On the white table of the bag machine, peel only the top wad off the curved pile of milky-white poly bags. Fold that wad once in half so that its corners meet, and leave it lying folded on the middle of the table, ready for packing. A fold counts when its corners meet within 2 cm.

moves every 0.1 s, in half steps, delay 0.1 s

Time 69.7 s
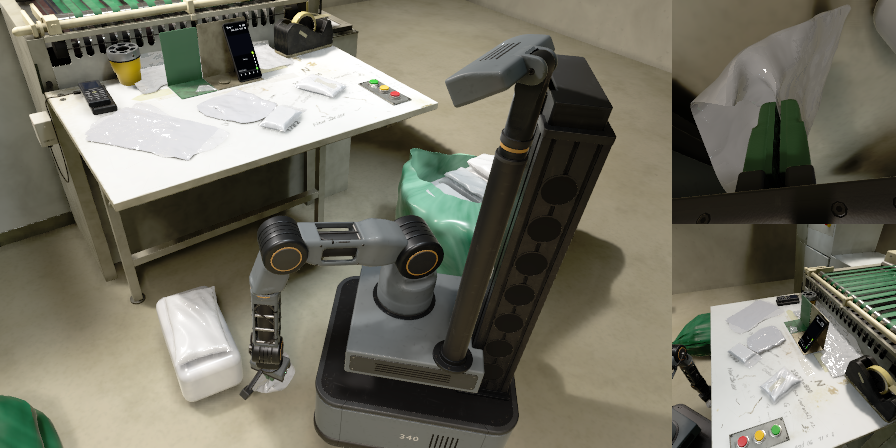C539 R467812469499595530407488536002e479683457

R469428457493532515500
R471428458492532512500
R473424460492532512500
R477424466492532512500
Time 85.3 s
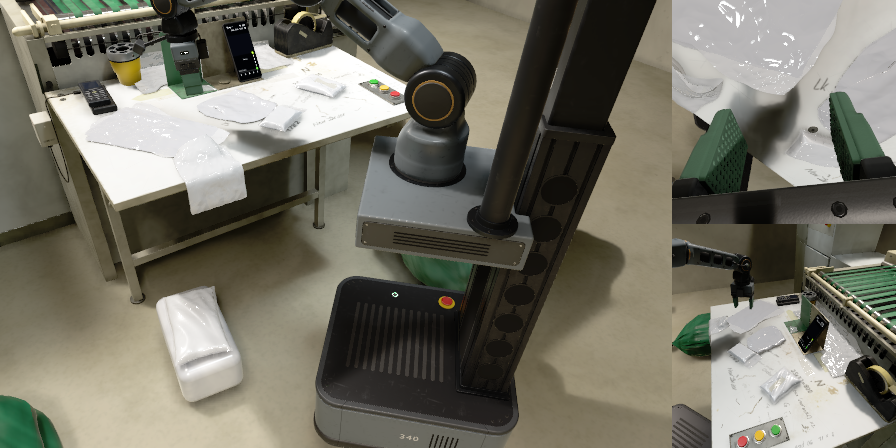C539 R424632537512599497477505597061e492560505

R540484525500532487505
R540484525500534487500
R540484525499534489505
R540484525499534489500
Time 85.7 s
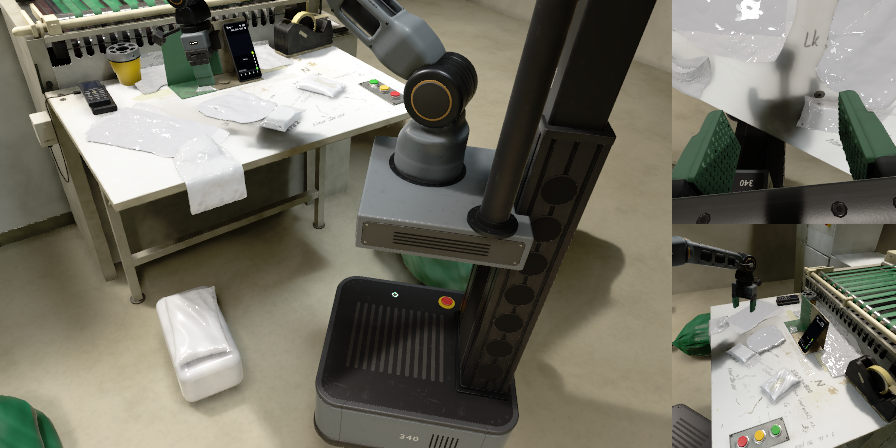C539 R433628543520598493506506600072e495558509

R538484525500534487506
R538484525500534487500
R538484525499532489505
R540484525499532489500
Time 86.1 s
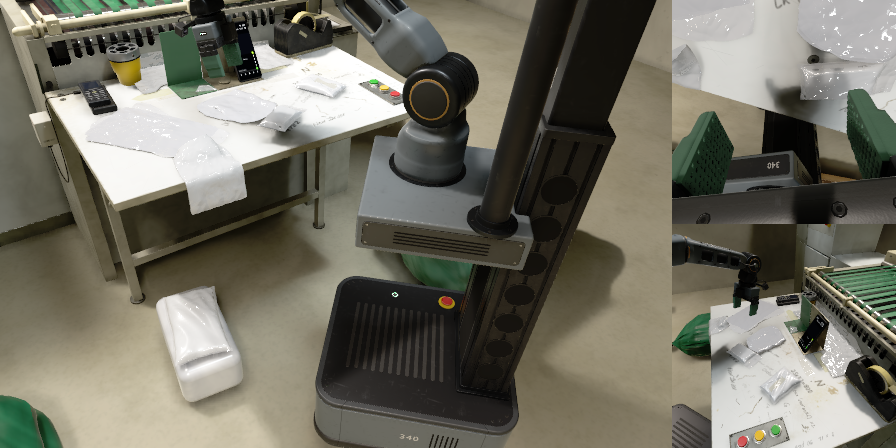C539 R441625548525596487528506596083e499556512

R540484525500534487505
R538484525500534487500
R535484523501530490500
R522490515500520494500
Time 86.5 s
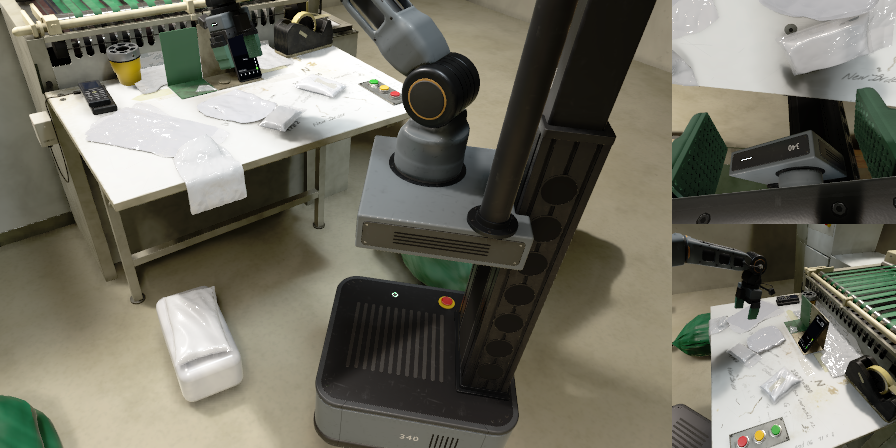C539 R450622553528594480552502586093e502555515

hold
hold
hold
hold
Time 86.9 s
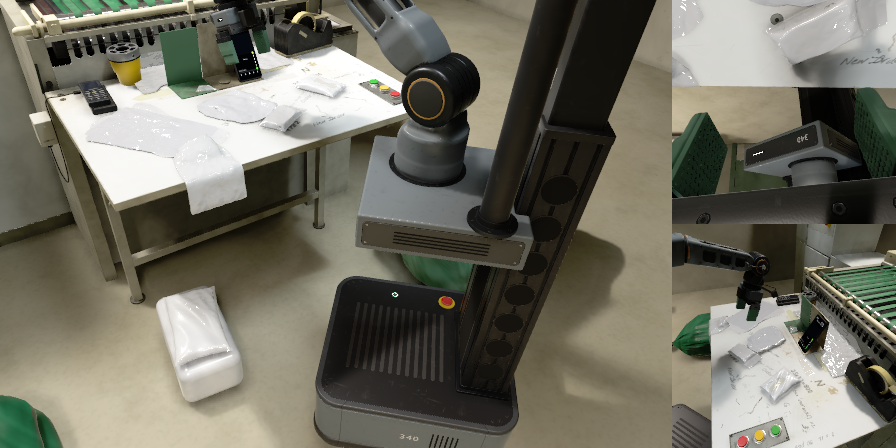C539 R454620556529593477562500579093e503554517

hold
hold
hold
hold
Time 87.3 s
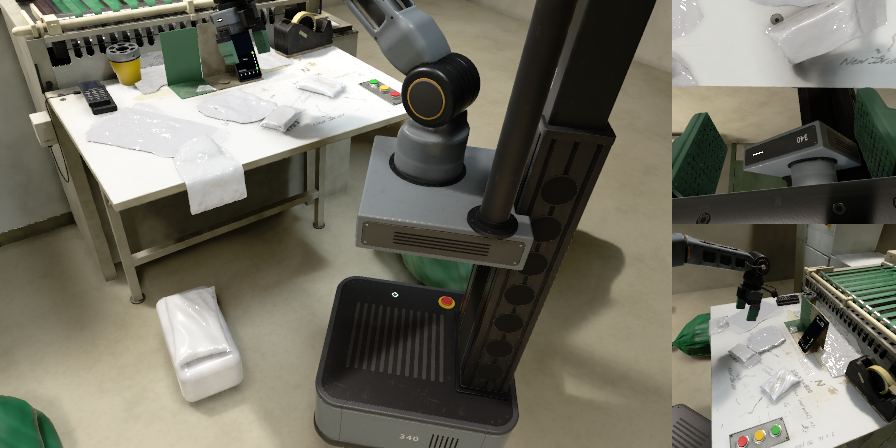C539 R453620556529593477561500579093e503554517

hold
hold
hold
hold
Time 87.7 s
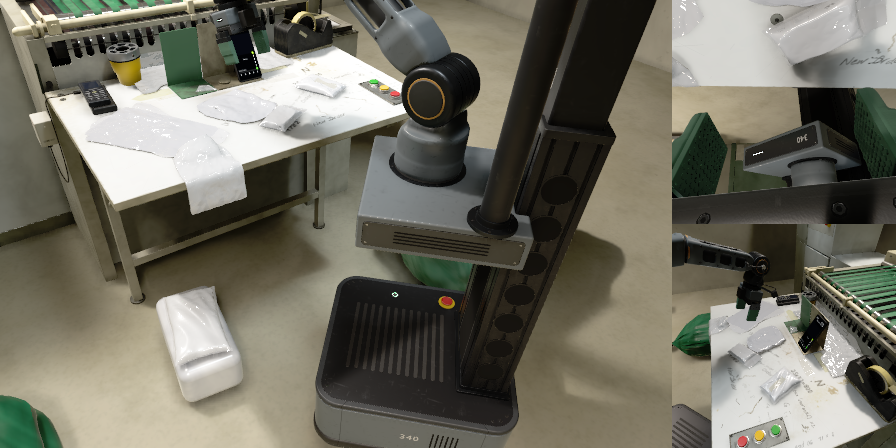C539 R453620556529593477561500579093e503554517

done
